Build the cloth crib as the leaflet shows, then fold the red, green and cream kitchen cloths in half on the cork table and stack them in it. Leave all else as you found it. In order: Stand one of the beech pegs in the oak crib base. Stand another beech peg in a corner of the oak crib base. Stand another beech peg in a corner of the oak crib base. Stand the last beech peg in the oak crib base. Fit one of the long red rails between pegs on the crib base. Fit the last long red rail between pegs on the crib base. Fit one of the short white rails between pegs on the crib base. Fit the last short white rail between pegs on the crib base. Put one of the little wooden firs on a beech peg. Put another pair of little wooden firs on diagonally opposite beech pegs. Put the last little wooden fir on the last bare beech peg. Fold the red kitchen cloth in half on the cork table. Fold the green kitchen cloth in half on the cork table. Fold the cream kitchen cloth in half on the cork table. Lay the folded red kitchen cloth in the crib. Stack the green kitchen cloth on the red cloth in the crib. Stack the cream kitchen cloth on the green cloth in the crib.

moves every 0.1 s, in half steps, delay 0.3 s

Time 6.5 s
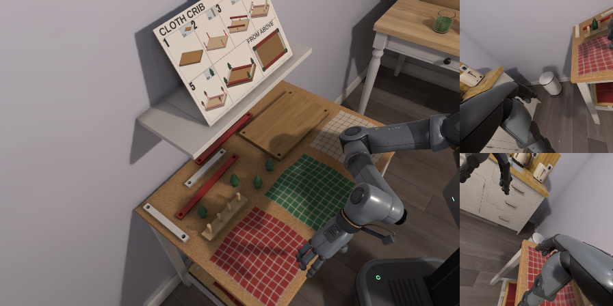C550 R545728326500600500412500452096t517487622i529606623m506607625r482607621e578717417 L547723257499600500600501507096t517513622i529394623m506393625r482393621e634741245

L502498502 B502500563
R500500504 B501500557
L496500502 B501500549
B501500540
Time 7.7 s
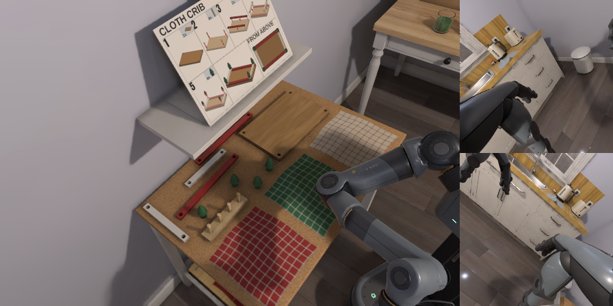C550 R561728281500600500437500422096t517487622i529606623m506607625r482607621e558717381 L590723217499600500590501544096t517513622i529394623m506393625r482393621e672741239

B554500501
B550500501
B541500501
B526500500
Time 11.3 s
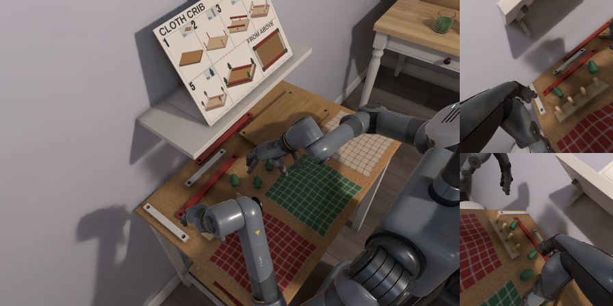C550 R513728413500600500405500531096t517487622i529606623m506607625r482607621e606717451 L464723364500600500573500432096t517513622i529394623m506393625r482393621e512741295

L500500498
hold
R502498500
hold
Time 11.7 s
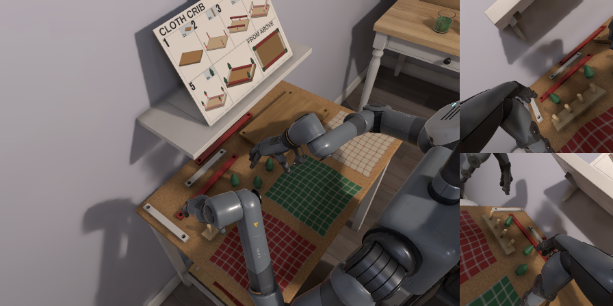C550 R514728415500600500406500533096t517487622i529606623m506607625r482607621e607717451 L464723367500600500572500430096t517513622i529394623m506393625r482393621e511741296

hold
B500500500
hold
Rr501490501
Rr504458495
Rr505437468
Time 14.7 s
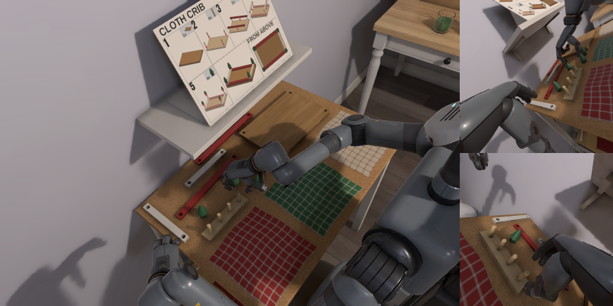C550 R487739403498600502407497536044t517517623i526577624m506577625r487540566e587716438 L442726336496597525517525405096t517513622i529394623m506393625r482393621e515738283

hold
hold
hold
R500508500
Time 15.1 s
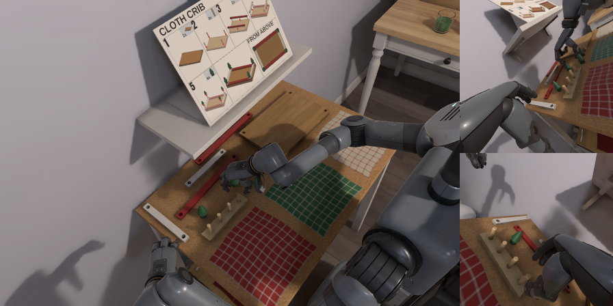C550 R485739402497600502407496536044t517516623i526577624m506577624r487540566e586716437 L441726334496596526516526405096t517513622i529394623m506393625r482393621e514737283

R500518502
R500528502500500502500
R500534500
R502540500e510512501
R502540500500500502500e510510503
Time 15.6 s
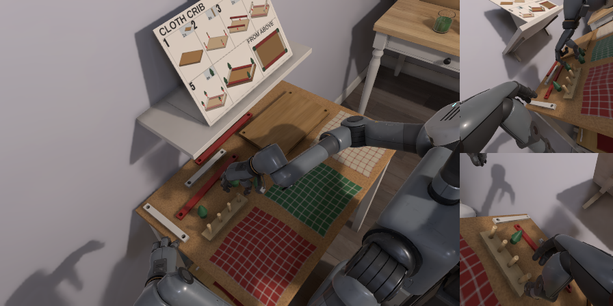C550 R485741402497600502407496536044t517516623i526577624m506577624r487540566e587717437 L441726335496597526516526405096t517513622i529394623m506393625r482393621e514737283

R500530502
R500522500
R500512500
hold
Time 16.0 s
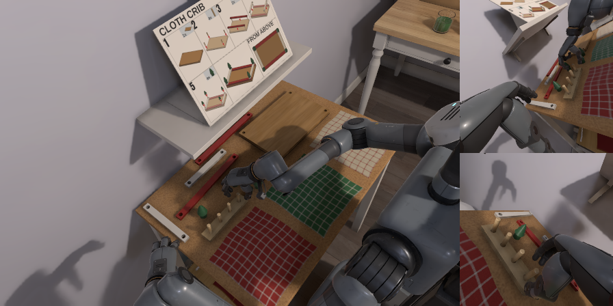C550 R486749403495600502407495536044t517516623i526577624m506577624r487540566e589719437 L441726335496597526516526405096t517513622i529394623m506393625r482393621e514737283

hold
Rt500503500i500498500m500498500
Rt500505500i500495500m500496500
Rm500496500
Rt500504500i500496500m500496500
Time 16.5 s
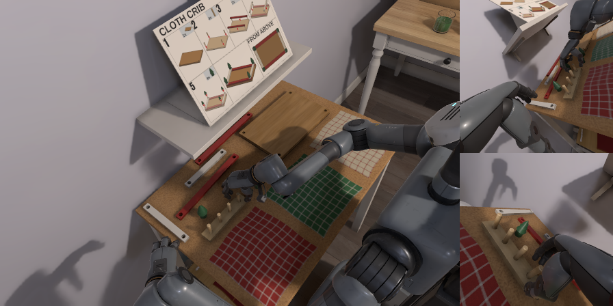C550 R485752403495600502407495536043t517517623i526577624m506577624r487540566e590721437 L441726335496597526516526405096t517513622i529394623m506393625r482393621e514737283

Rt500503500i500496500m500496500
Rt500503500i500496500m500496500
Rt500503500i500496500m500496500
Rt500503500i500496500m500496500
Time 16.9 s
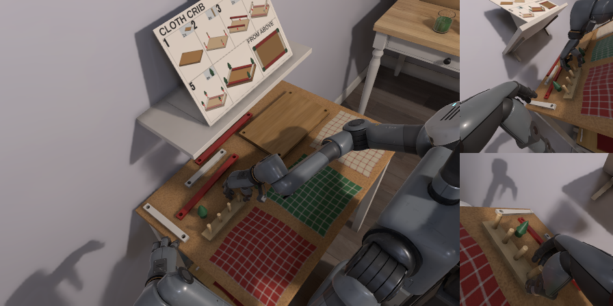C550 R485752403495600502407495536033t517522623i526571624m506571624r487540566e590721437 L441726335496597526516526405096t517513622i529394623m506393625r482393621e514737283

Rt500503500i500496500m500496500
Rt500503500i500496500m500496500
Rt500503500i500496500m500496500
Rt500504500i500496500m500496500
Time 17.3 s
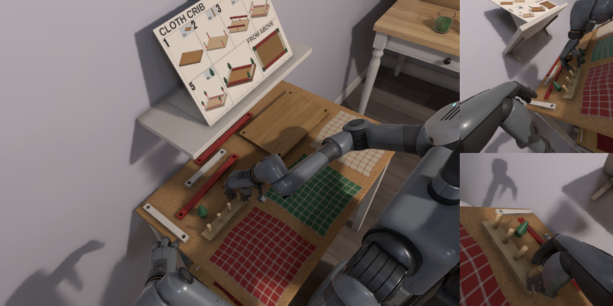C550 R485752403495600502407495536024t517525623i525566624m506566624r487540566e590721437 L441726335496597526516526405096t517513622i529394623m506393625r482393621e514737283

Ri500496500m500496500
Rt500504500i500496500m500496500
Rt500504500i500495500m500496500
Rt500504500i500495500m500496500
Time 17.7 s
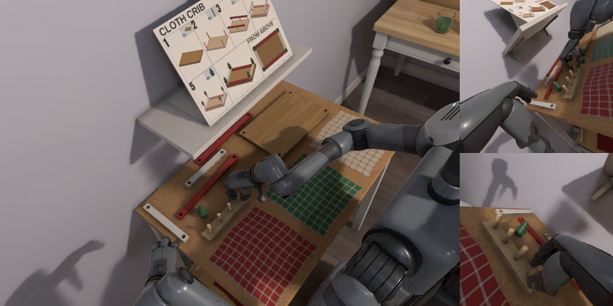C550 R485752403495600502407495536017t517529623i525562624m506562624r487540566e590721437 L441726335496597526516526405096t517513622i529394623m506393625r482393621e514737283

Rt500504500i500495500m500496500
Rt500504500i500495500m500496500
Rt500499500i500496500m500495500
Rt500505499i500497499m500498499
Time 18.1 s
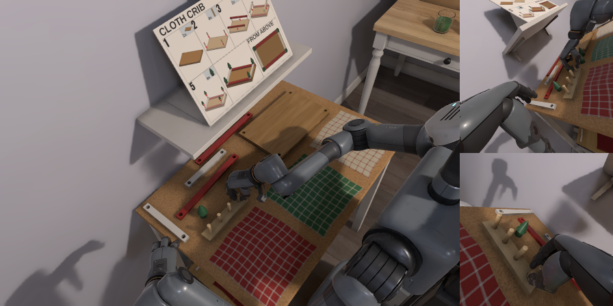C550 R485752403495600502407495536006t517533623i524556625m506557624r487540566e590721437 L441726335496597526516526405096t517513622i529394623m506393625r482393621e514737283

Rt502516495i500494497m500495497r500500498
Rt503526490i499490495m500492495r500500497
Rt503525490i499489495m500490494r500500497
Rt503524490i499488495m500487493r500500497
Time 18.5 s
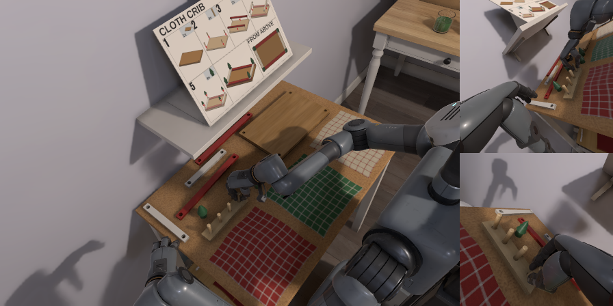C550 R485752403495600502407495536003t517534624i524553625m506555624r487540566e590721437 L441726335496597526516526405096t517513622i529394623m506393625r482393621e514737283

R500494500r500500497
R500486500i499488495r500500497
R500478500r500500497
R502472500
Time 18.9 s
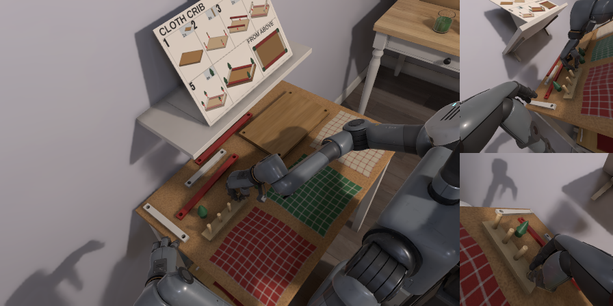C550 R485752403495600502407495536000t517537623i524553624m506555624r487540562e590721437 L441726335496597526516526405096t517513622i529394623m506393625r482393621e514737283

R502464500r500501498
R500458498
R500454500
R500456500r500501499
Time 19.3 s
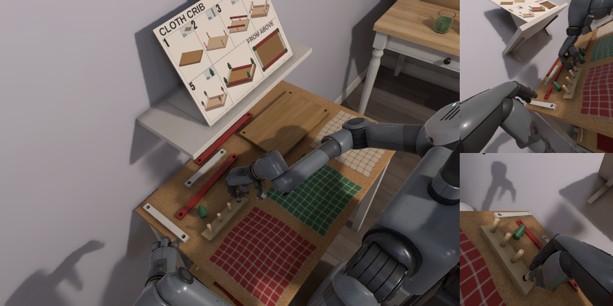C550 R486747403495600502407495536000t517537623i524552624m506555624r487540559e589719437 L441726335496597526516526405096t517513622i529394623m506393625r482393621e514737283

R500462500
R500468498
R502476500
R502482500
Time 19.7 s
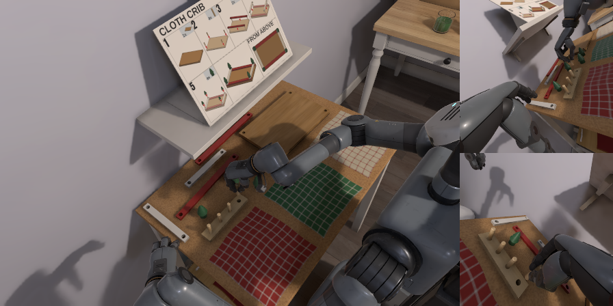C550 R485738403495600502407495536000t517537623i524552624m506555624r487542558e587716437 L441726335496597526516526405096t517513622i529394623m506393625r482393621e514737283

hold
R500498500
hold
hold
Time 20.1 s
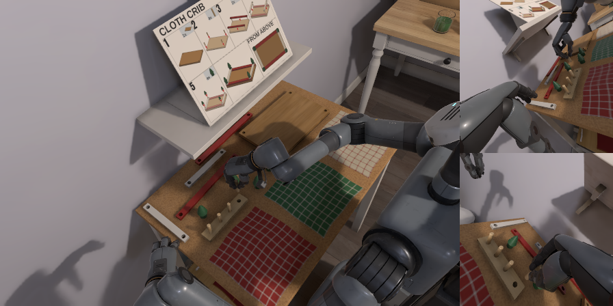C550 R486733402495600502407495536000t517537623i524552624m506555624r487542557e586714437 L441726335496597526516526405096t517513622i529394623m506393625r482393621e514737283

R507500511
R518500523500502500500
R527500536500504500500
R536500547500506500500e537504533
R545500558500506500500
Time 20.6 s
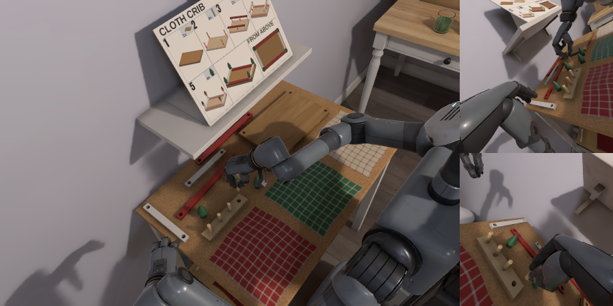C550 R487733405495600502407495536000t517537623i524552624m506555624r487542557e588714439 L441726334496597526516526405096t517513622i529394623m506393625r482393621e514737283

R554500568500506500500
R556500571500506500500
R556500571500508498500
R556502571500508498500
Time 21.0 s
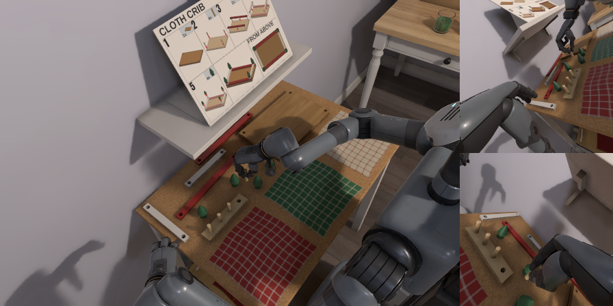C550 R496733416495600502409494540000t517537623i524552624m506555624r487542557e598716446 L441726335496596526516526405096t517513622i529394623m506393625r482393621e514737283

R556500571500506500500
R556500573500506500500e571498528
R556500573500508498500
R556502573500508498500
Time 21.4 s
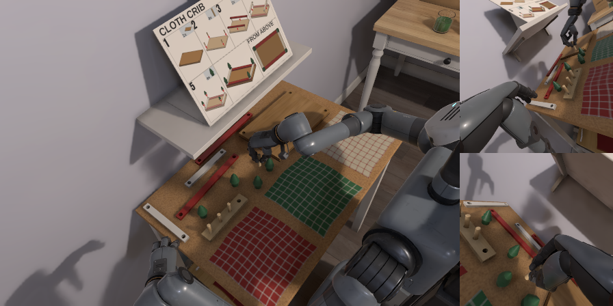C550 R507734430495600502411494544000t517537623i524552624m506555624r487542557e608718451 L441726335496596526516526405096t517513622i529394623m506393625r482393621e514737283

R553502574500506500500
R551502574500506500500t502523491r500501499
R549504576502506498500
R545506578500506498500
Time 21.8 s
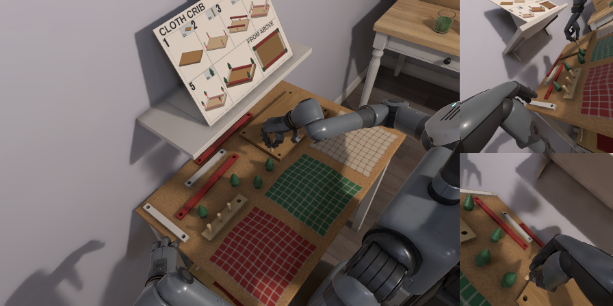C550 R521734448495600502413494549000t517537623i524552624m506555624r487542557e627718457 L441726335496596526516526405096t517513622i529394623m506393625r482393621e514737283

R543506581500508500500
R541508581500508500500
R539508583500506500500e546484502
R537508583502504500500e542482502
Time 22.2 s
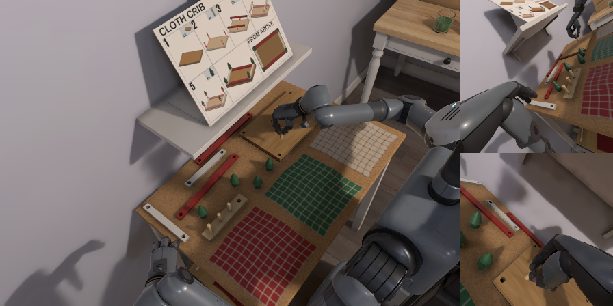C550 R529735462496600502415495553000t517537623i524552624m506555624r486543556e637717458 L441726335496596526516526405096t517513622i529394623m506393625r482393621e514737283

R537508583502506500500
R537510581500506500500
R537508583500506500500
R539508583500506500500
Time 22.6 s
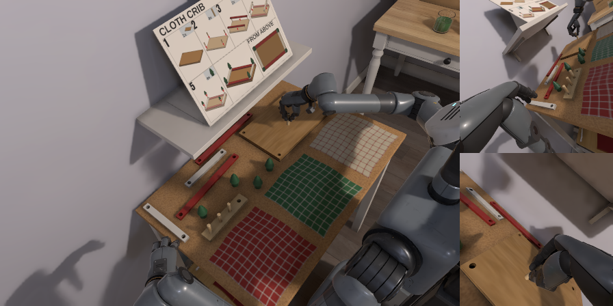C550 R538736480496600503417495556000t517537623i524552624m506555624r486543556e647714458 L441726335496597526516526405096t517513622i529394623m506393625r482393621e514737283

R537508583500506500500m500486492
R531508584500506500500
R525512582502506500500
R515512583
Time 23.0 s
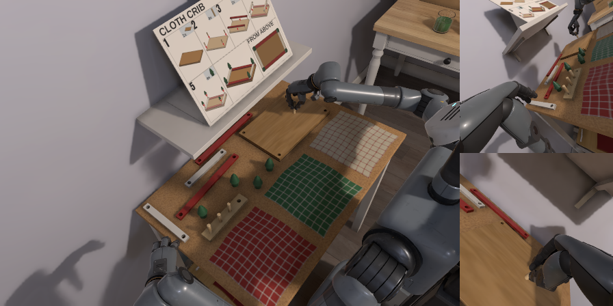C550 R547738500496600503420495560000t517537623i524552624m506555624r486543556e653712458 L441726335496597526516526405096t517513622i529394623m506393625r482393621e514737283

R507514584500504502500
R497516585500506502500
R489516583
R482516572502504500500
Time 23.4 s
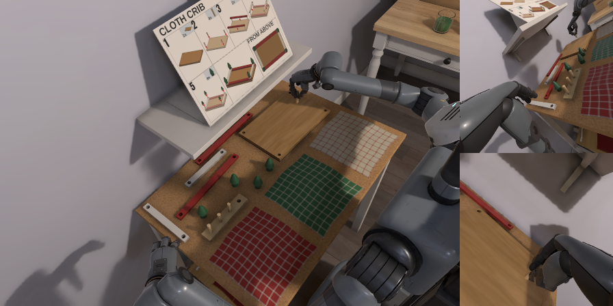C550 R551741518496600503422495563000t517537623i524552624m506555624r486543556e650711459 L441726335496597526516526405096t517513622i529394623m506393625r482393621e514737283

R479512558
R484510544502502500500
R489506531502502500500i499490496
R493504515
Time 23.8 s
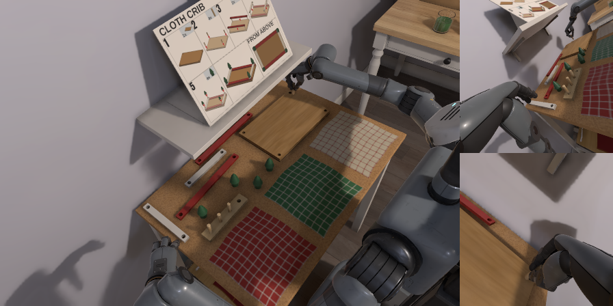C550 R548745533496600503424495565000t517537623i524552624m506555624r486543556e638710461 L441726335496597526516526405096t517513622i529394623m506393625r482393621e514737283

hold
R500498500
hold
hold
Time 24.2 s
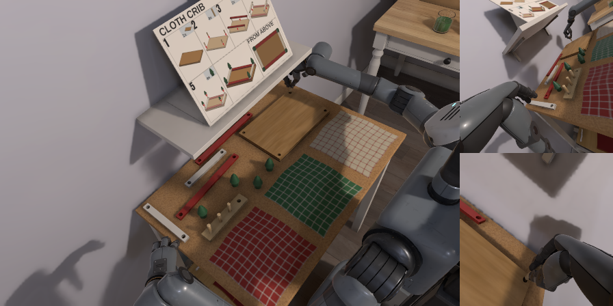C550 R547746538496600504425495565000t517537623i524552624m506555624r486543556e633709461 L441726335496597526516526405096t517513622i529394623m506393625r482393621e514737283

hold
R500504502
R502508502
R502510502
R504508502
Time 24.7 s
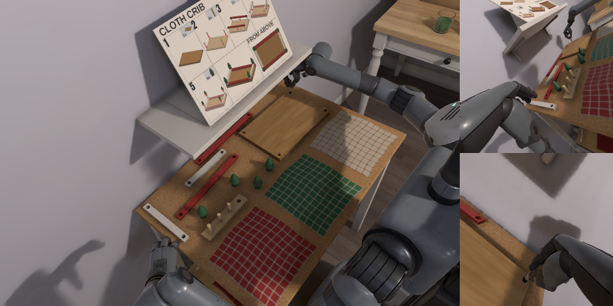C550 R547746538496600504425494566000t517537623i524552624m506555624r486543556e633709461 L441726335496597526516526405096t517513622i529394623m506393625r482393621e514737283

R502506502
hold
hold
hold
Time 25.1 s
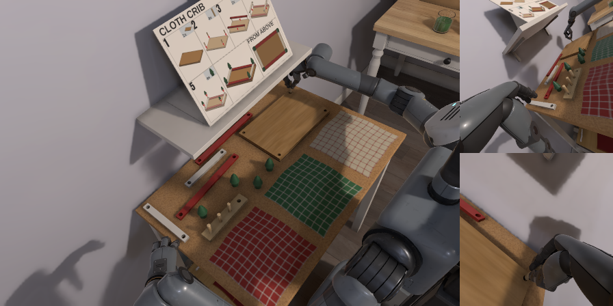C550 R547748538496600504425494565000t517537623i524552624m506555624r486543556e633710461 L441726335496597526516526405096t517513622i529394623m506393625r482393621e514737283

hold
R500502498
hold
R500504498
R500506500
R500508500
R500508500
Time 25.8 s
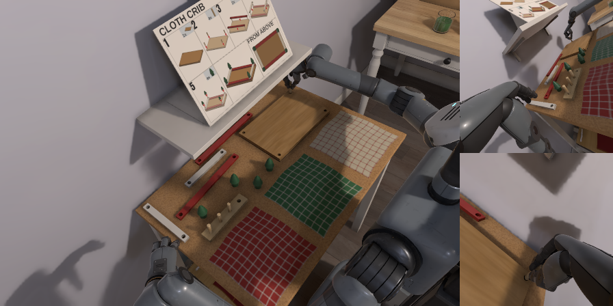C550 R547748538496600504425494566000t517537623i524552624m506555624r486543556e633710461 L441726335496597526516526405096t517513622i529394623m506393625r482393621e514737283

R502508500m500485492
R502506500
R500504500
R500504500
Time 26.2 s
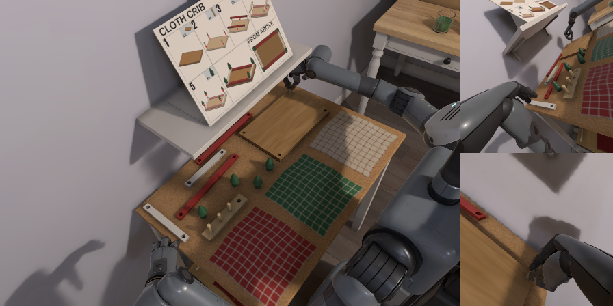C550 R547750538496600504425494566000t517537623i524552624m506555624r486543556e633711460 L441726335496597526516526405096t517513622i529394623m506393625r482393621e514737283

hold
hold
hold
R500502500t503529486i499487494m500481489
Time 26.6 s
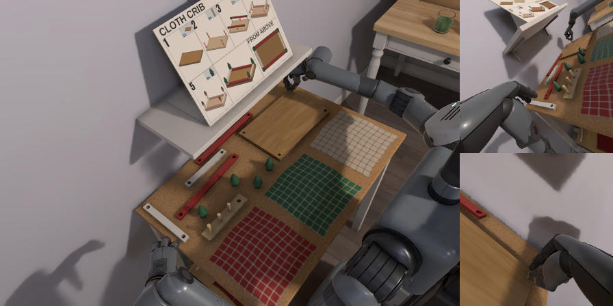C550 R547751538496600504425495566000t517537623i524552624m506555624r486543556e633711460 L441726335496597526516526405096t517513622i529394623m506393625r482393621e514737283

R500504500t504531485i499486493m500481488
R500506500t504532484i499485493m500479487
R500506500
hold
hold
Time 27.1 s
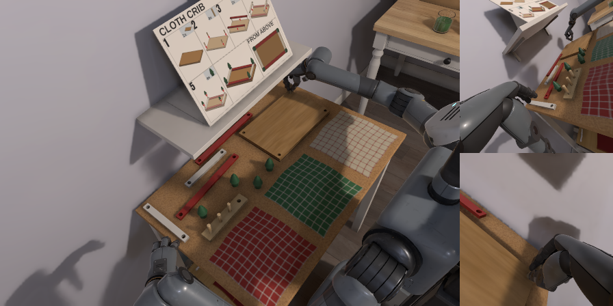C550 R547751538496600504425494566000t517538623i524551624m506555624r486543556e633711460 L441726335496597526516526405096t517513622i529394623m506393625r482393621e514737283

hold
R500502500
R500504500
R500504498
R500504498
